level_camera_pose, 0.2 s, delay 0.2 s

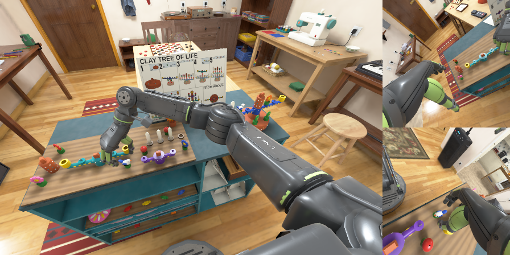R -245 462 311, 0 100 1, -68 1 -73, 47, tips 15 16 124, 24 78 125, 6 78 125, -10 40 66, -21 39 59. L -484 270 138, 0 100 1, 30 1 -95, 96, tips 15 12 123, 21 -106 124, 4 -106 125, -13 -107 122, -28 -104 102. Base. Camera 535, 0 71 71, 100 0 0
R439616328500600501432501427047t500500500i500500500m500500500r500500500l500500500 L379567285500600501530501405096t500500500i500500500m500500500r500500500l500500500 B500500500

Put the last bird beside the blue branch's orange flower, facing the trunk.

R439627328500600501432501427044t500501500i500498500m500498499l500500501 L379567285499600501530501405096
